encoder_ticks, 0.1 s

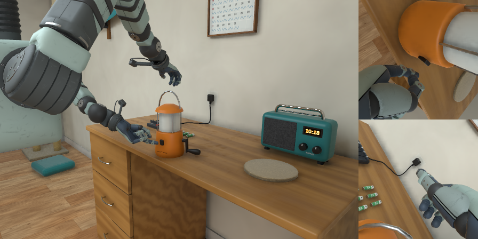R joints 149 -7 36 99 18 1 -1, 563 48 1011, 23 8 -97, 91 35 25, 0, tips 54 80 67, 19 62 85, 4 65 91, -11 60 86. L joints 93 47 50 131 -14 30 62, 447 9 874, 46 -87 18, -31 3 95, 0, tips 28 -66 79, 24 -93 102, 5 -34 53, -8 -32 50. Torso joints 649. Camera -53 -723 1114, 64 74 -22, 76 -65 0
3744,1969,2452,3175,2255,2064,2032,0,54,80,67,19,62,85,4,65,91,-11,60,86,3105,2582,2614,3533,1884,2393,2749,0,28,-66,79,24,-93,102,5,-34,53,-8,-32,50,649

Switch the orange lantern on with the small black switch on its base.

3711,1954,2446,3197,2257,2124,2050,0,54,81,66,19,52,78,4,55,83,-11,50,78,3105,2582,2614,3533,1884,2393,2749,0,28,-66,79,24,-93,102,5,-34,53,-8,-32,49,649
